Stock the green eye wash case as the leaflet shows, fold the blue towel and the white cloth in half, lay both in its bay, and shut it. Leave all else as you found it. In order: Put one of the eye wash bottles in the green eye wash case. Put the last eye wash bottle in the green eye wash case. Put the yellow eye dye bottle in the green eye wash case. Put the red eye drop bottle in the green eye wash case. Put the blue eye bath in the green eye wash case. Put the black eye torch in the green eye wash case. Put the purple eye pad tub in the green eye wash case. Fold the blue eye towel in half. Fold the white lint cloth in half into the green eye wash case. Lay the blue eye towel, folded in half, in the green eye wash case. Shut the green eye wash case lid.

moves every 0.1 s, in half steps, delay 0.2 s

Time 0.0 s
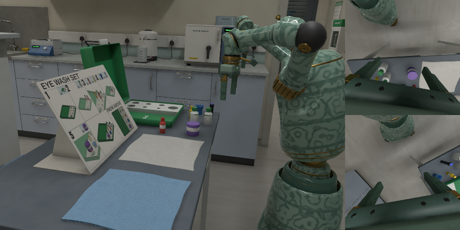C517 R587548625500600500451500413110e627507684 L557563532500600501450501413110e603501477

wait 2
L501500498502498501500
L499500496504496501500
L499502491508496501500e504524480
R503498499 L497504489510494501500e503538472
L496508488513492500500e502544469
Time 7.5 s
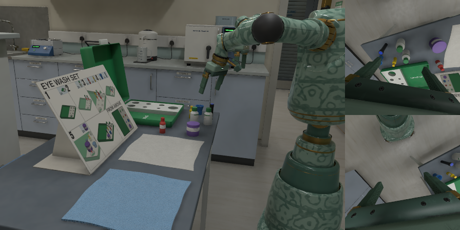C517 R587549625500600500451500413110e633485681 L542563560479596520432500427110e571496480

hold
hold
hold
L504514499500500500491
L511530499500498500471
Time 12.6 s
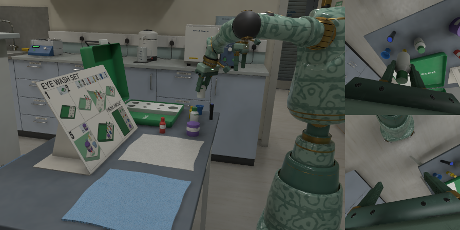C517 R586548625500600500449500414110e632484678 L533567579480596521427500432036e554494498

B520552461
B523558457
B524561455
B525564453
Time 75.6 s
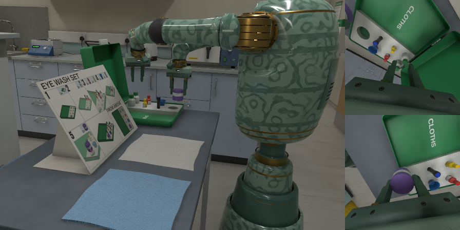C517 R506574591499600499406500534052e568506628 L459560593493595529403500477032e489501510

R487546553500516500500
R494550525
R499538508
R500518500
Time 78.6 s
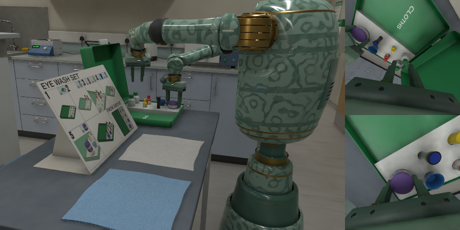C517 R502595603499600500411499546052e568517626 L459560593493595529403500477032e489501510

hold
hold
R503498499
hold
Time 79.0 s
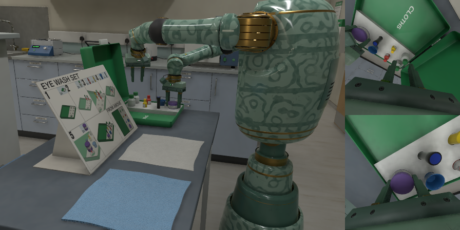C517 R502595603499600500411499545052e568517626 L459560593494595529403500477032e489501510

hold
R500498500500500500515 L501498498500500500503
L503494486498496499500
R503498499 L503490472496492499508
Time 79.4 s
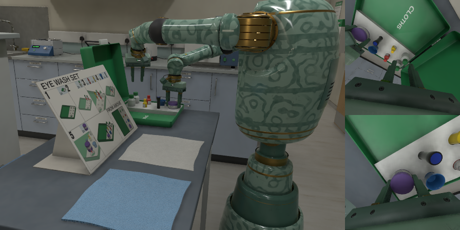C517 R502595603499600500411499546053e568517626 L459560593493595529403500477033e489501510

R505486497 L502484448492486497500
R505470497 L504480430489482496509
R504444493499498497500 L507476420489480496500
R504430482501492498497 L509478421489480496503
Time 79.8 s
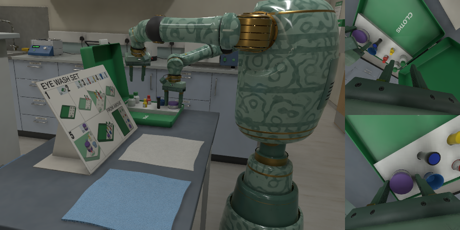C517 R502594603499600500411499546067e569516627 L459558585493597525405501469052e485497501

R506448449500474500500 L506482439491484497500
R510476419500456500496 L503488459492488497500
R514494401499446497500 L503494480
R513498397501444498500
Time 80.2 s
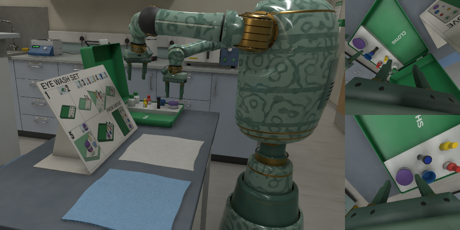C517 R503583596499600500406499534062e567509627 L461554571492598517409500457055e481492491

R513500399500444500500
R513500399498444499496
R514500399498446499500
R513500399500446500500
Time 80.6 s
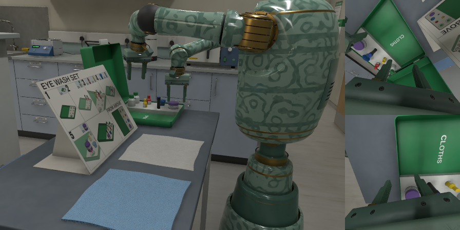C517 R506582574500600500400500493058e559508619 L461554569492598516410500456055e481492490

R513500403500448500500
R513500411500452500497
R509498434500464500500
R506498456498476499500
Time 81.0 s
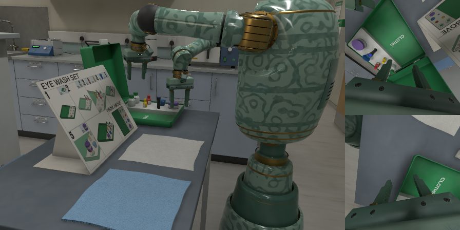C517 R509583554500600500411500455055e552507607 L461554569492598516410500456055e481492491

R503500478498488499500
R501500492
hold
hold
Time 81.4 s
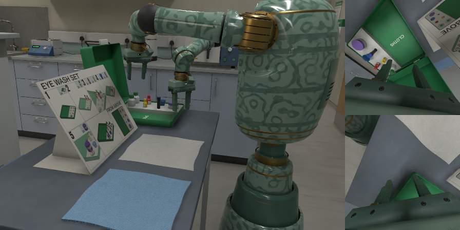C517 R510583545500600500419500442055e550507603 L461554570492598516410500456055e481492491

hold
B499503502
B497508505
B494514508
B492520511
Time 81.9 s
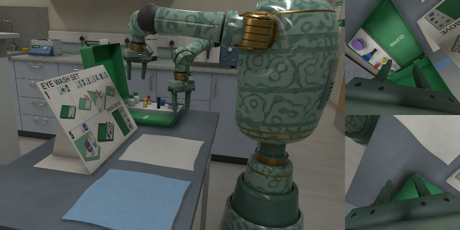C517 R510583544500600499419500442055e549507601 L460554568492598515410500455055e481492488

B490525514
B488530518
B486534520
B484538522
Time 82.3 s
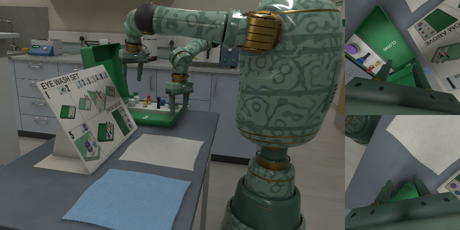C517 R507583529500600499421500438055e544507589 L456554551491598515412500452055e480492473

B483542525
B482545527
B480547528
B480548528
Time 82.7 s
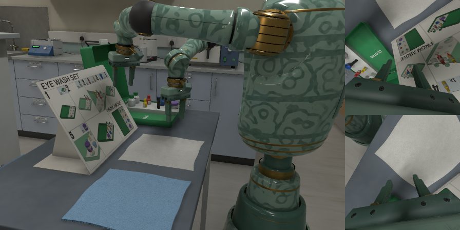C517 R503583504500600499426500433055e535507566 L451554522490598515416500446055e480492446

B480549528
B479549529
B480547528
B481546527
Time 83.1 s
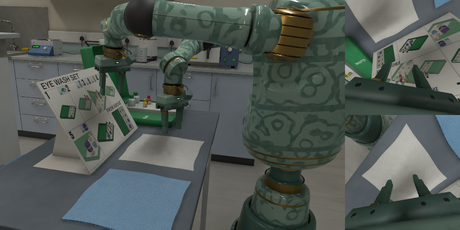C517 R500583473501600500432500427055e528507538 L447554487489598514421500439055e483492414

B482545526
B482542525
B484538523
B486535520
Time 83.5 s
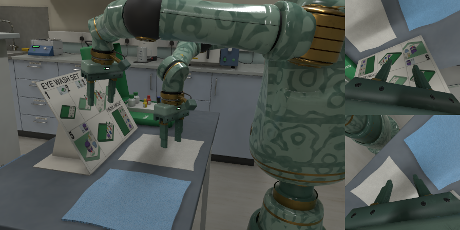C517 R500583445501600500438500422055e523507512 L446554455488598513426500433055e488492385

B488530517
B490525514
B492519512
B494514508
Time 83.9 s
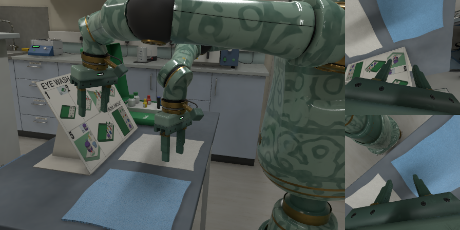C517 R502583426501600500442500419055e521507494 L447554433487598513429500429055e493492365

B497508505
hold
hold
hold
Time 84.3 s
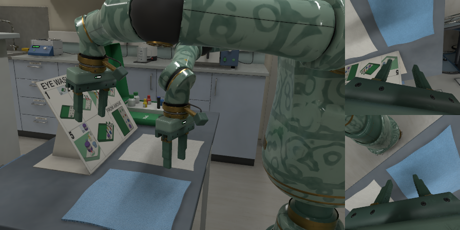C517 R502583420501600500443500418055e520507488 L448554426487598512431500428055e494492359

hold
hold
hold
hold
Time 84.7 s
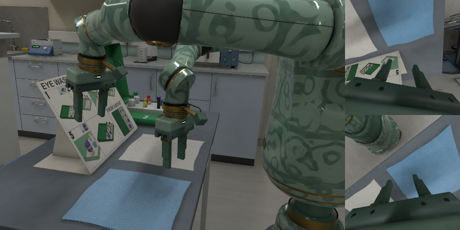C517 R502583421501600500443500418055e520507489 L448554426487598512431500428055e494492359

R501500492500494500500 L503510497498494499500
R500500481500488500500 L506524489497488497500
R497500463500476500500 L510544482496478494500
R496500450500468500500 L512560477494468492500
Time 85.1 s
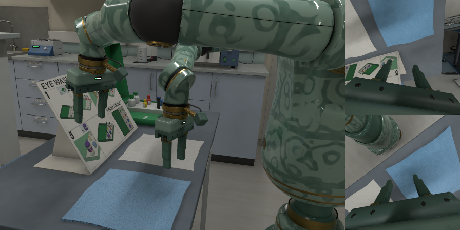C517 R502583419501600500447500415055e520507487 L448556426488599510434500425055e494493359

R496500444499464502500 L516574472493460489500
R497500446499466502500 L519580468494458487500
R497500457499472502500 L518578470494460487500
R499500472500482500500 L515566475495464490500
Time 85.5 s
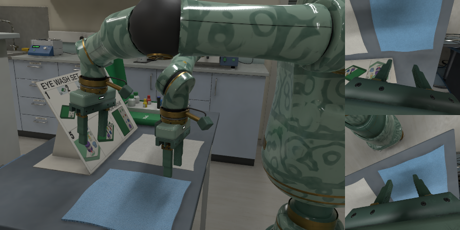C517 R501583408500600500469500405055e520507475 L451571420494600503456500410055e494498360

R500500487500492500500 L513550481496474492500
L508532488497482495500
L504514493
L503504499
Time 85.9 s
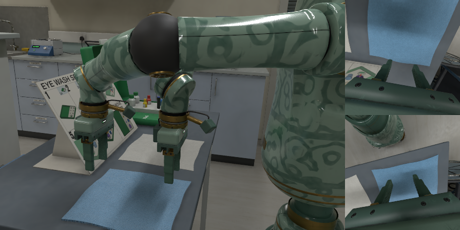C517 R501583404500600500477500403055e521507471 L454582416500600500476500403055e494504360

R500498500 L502500501500500500500
hold
R500500500
R500510500 L499506502500502500500
R501524498500502500500 L497518503500504500500
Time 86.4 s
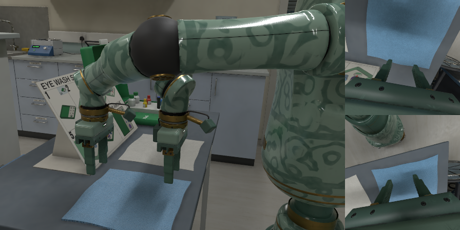C517 R501583404500600500476500403055e521507471 L454583416500600500477500403055e494504360

R499540496500504500500 L494538506500506500500
R497552495500506500500 L491552509500508500500
R496556494499506502500 L493560508500508500500
R497556495499506502500 L496556505502506501500
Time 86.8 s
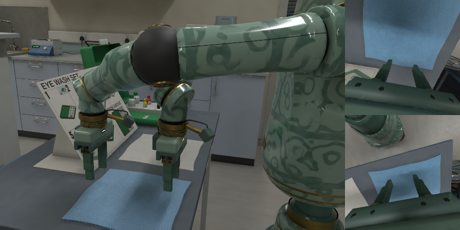C517 R501591403500600500474500403055e522512469 L452591417500600500473500404055e494510364

R499544496500506500500 L499542502502504501500e505524516
R499530496500504500500 L500526500
R499516497 L500512500499500502500
hold
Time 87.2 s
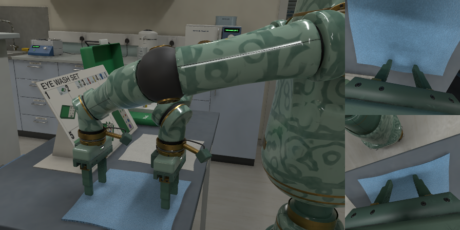C517 R500600402500600500470500405055e524518466 L451600418501600501470501405055e496516368

hold
hold
R502500501 L500502500
R502502501 L502504501
R500504500 L502506501
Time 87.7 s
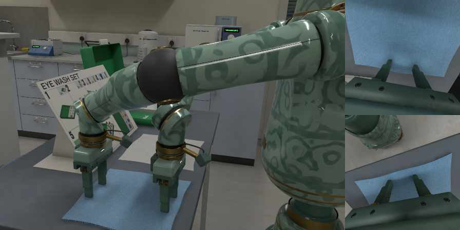C517 R500601402500600500470500405055e524519466 L451601418500600500470500405055e496516368

R500506500 L502506501
R500508500 L502506501
hold
hold
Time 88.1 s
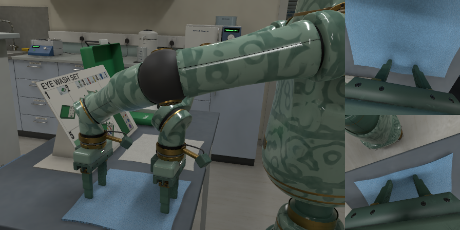C517 R500602402500600500470500405055e524519465 L451601418500600500470500405055e496517369

hold
R502506501500500500490 L503506499501500498490
hold
R502504501500500500490 L503506499500500500490
R500506500500500500490 L503506499498500499490
R500506500500500500490 L503506499498500499490
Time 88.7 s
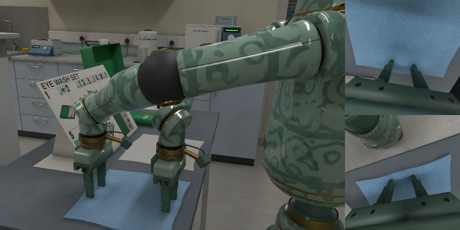C517 R500602402500600500470500405040e524519465 L452601418500600501470501405045e496517368

R502504501500500500490 L503508499500500500490
R502506501500500500490 L501506498500500500490
R500506500500500500490 L499506497498500499490
R500506500500500500490 L501508498499500497490
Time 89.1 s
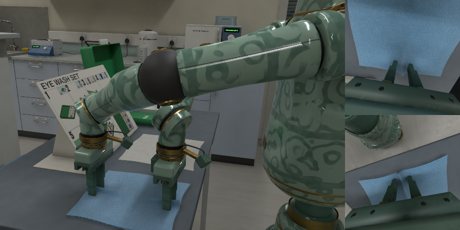C517 R500602402500600500470500405022e524519466 L452601418499600501470500405028e496517368

R501506498500500500490 L501506498501500498490
R501506498501500498493 L501506496500500500491
R500506500501500498495 L501508498500500500495
R500506500500500500500 L501508498500500500495
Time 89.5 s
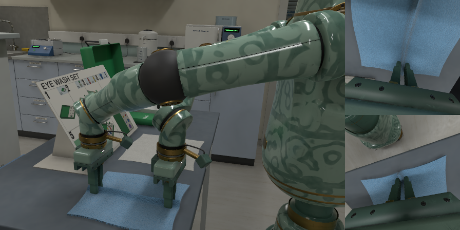C517 R500602402500600500470500405006e524519465 L452601418500600501470501405011e496517369

R502506501
L501506498
R500506500500500500490
hold
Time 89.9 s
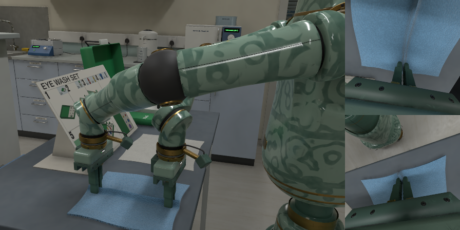C517 R500602402500600500470500405006e524519465 L452601418500600501470501405006e496517368

L501506498498500499490
hold
hold
R501490503 L500492500
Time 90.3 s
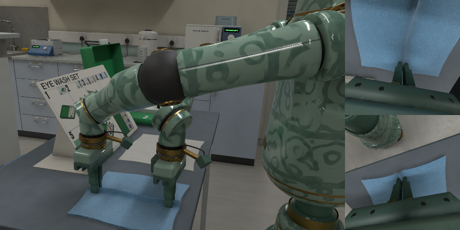C517 R500602402500600500470500405005e524519465 L452601418500600500470500405005e496517369

R502472507 L501474504
R503442509 L503442511
R506414515 L505414516
R508398520 L506398521
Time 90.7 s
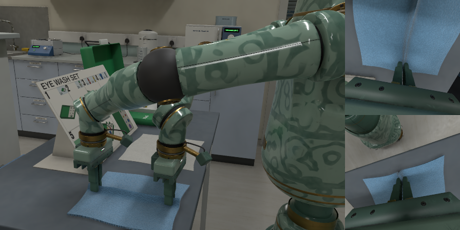C517 R500598403500600500470500405005e523515468 L452598418500600500470500405005e495513367

R510398527499500497500 L508396528
R518412548 L517410550501500498500
R525430571 L524428573e501458549
R532456593 L530454594e507472574
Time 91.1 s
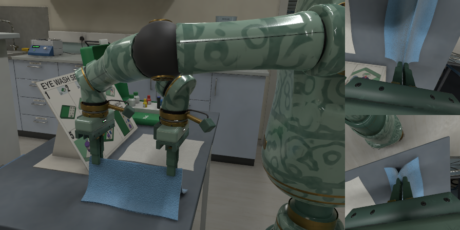C517 R502578408500600499470499405005e520500478 L453577423500600500470500405005e494502368

R535480598e510484602 L530478599
R530508582 L527506583
R520532553 L518528554
R503552503 L501550503
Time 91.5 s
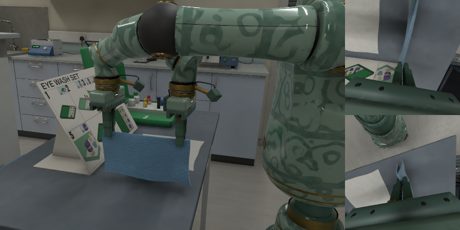C517 R507570427500600499470499405005e521496498 L459570442501600500470500405005e496499384

R488564460 L487562458
R482570435 L480570432
R480570432 L479568430
R480568434 L480566434
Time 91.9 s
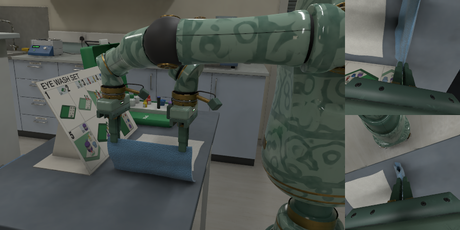C517 R507581426501600500470500405005e520504492 L459581441501600500470500405005e496507381

R479566436 L481564437
R480556434499500502500 L481554437
R481542437 L482538439
R485526449 L485522449e498506474
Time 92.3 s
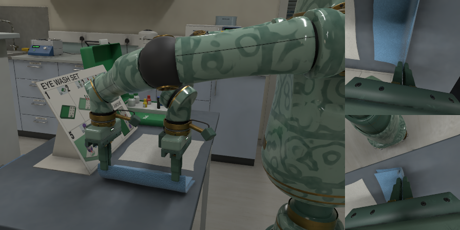C517 R503595412501600500470500405005e521514476 L455595427501600500470501405005e496514373

R489512463499500502511 L489510463497500501511
R494504475 L493504477
R496500482497500501518 L496500486500500500521
R494496485 L497494489
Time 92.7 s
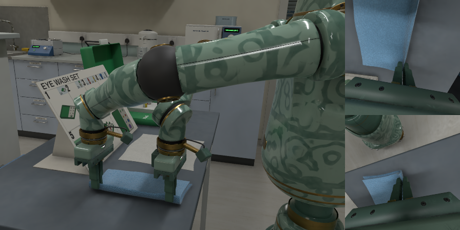C517 R500599403501600500470501405016e524517465 L451599418500600500470500405016e496515368

R496492486500500500504 L496490486500500500504
R496484486 L496484486
R496474486 L497474489
R497456491 L498456493
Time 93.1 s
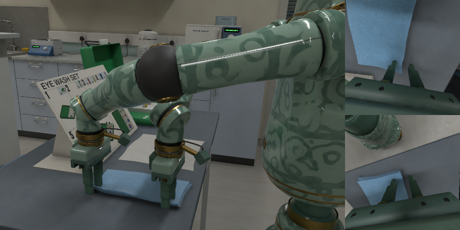C517 R499599400501600500470500405032e524517462 L450598415500600500470500405032e495514365

R499440496500500500504 L499440496500500500504
R501434498 L499434497
R500440500 L501440498
R500462500 L502462501
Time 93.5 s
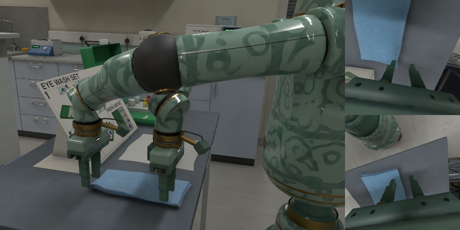C517 R498589398500600500470500405036e523510463 L450588413500600500470500405036e494507361

hold
hold
hold
hold
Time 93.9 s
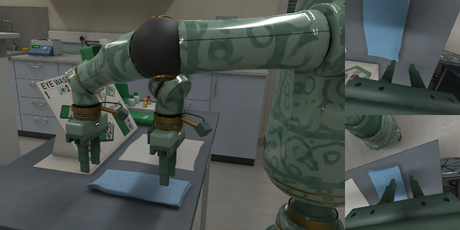C517 R498582398501600500470500405036e522507464 L450582413500600500470500405036e494505360

R506496513499496502503e494504517 L503500505500494500504
R512494527499490502510 L503500509500486500514
R519492551500480500500 L505502516500478500500
R523488569500474500507 L508502520500472500505
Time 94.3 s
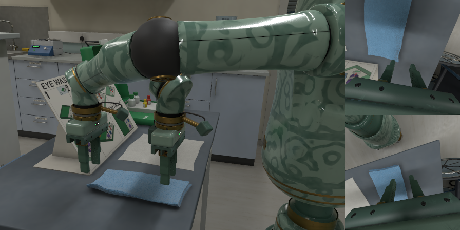C517 R500582400500600500473500404046e521507467 L450582414500600500474500403050e494505361

R529488577500470500500 L509502518499474502500
R528488575500472500500 L504502512499482502500
R523490558501478498500 L503500505500490500500
R515492539501484498500 Le501492503
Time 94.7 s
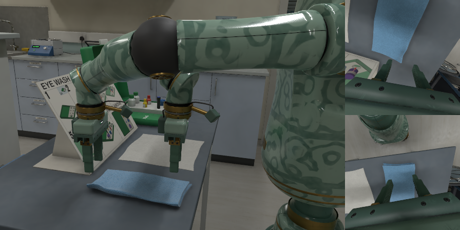C517 R505579416499600499493499400053e519502484 L451583418500600500491500400055e494504363

R508496520
R504498506502498501503 L502500501
R502500501
hold
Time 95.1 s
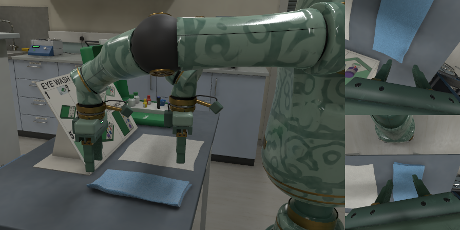C517 R506579421499600500500500400056e520500489 L452583418500600500493500400055e494503364

hold
hold
B500498496
B502492484
L501498503 B504484467
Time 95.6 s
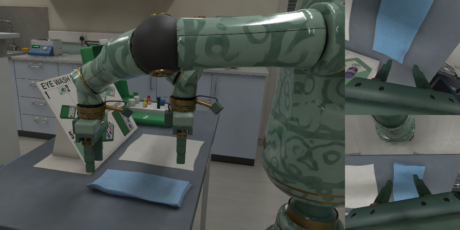C517 R506579421499600500500500400056e520500489 L452583418500600500493500400055e494504365

R502500507498500499500 B505475450
B505470439
B506467433
R503498499 B506467432
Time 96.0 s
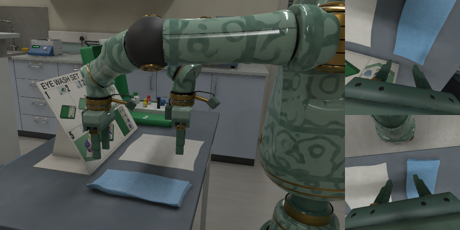C517 R508579443500600500487500401056e530500509 L453583447500600500480500402055e488504388

B505469437
B504474447
B504481463
B502490480
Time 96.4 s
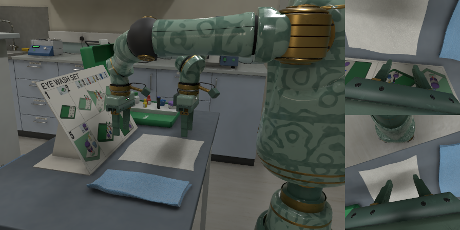C517 R514579473500600499469499405056e548500533 L461583487500600499462500407055e485504422

hold
hold
hold
hold
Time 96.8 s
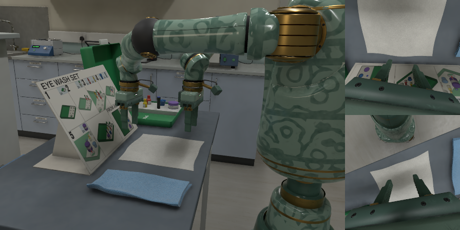C517 R516579477500600500465500406056e552500537 L464583493500600500459500409055e485503429

R501502503
R502512501 L506508500500498500500
R503526503500498500500 L513520500500494500500
R506550508500496500500 L523538506500488500500
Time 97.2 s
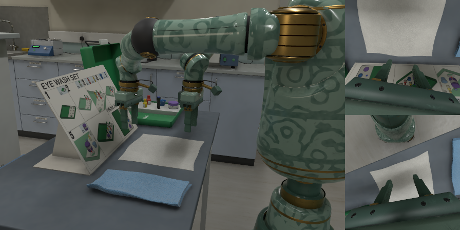C517 R516580478500600500465500406056e552501537 L464583494500600500460500409055e485504429

R508568513500494500500 L529550508500486500500
R507574511500494500500 L525558506499488502500
R506570508500496500500 L520558504499492502500
R503556503 L512546502
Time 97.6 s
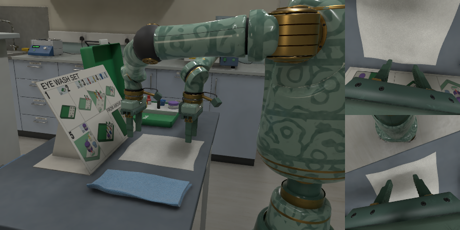C517 R517593480500600500469500405056e553508537 L469593495500600499468500405055e486509431

R502536501 L504530499502498501500
R500516500
R500504500 L501502498
hold
